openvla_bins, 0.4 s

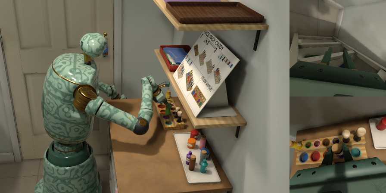R 143 50 2011, 59 60 54, 26 49 -83, 29. L -133 104 2450, 52 70 49, 84 -53 -14, 35. Base. Camera 1896, 4 -88 -48

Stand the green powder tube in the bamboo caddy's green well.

120 98 183 127 123 125 44 128 128 128 128 128 128 81 128 128 128
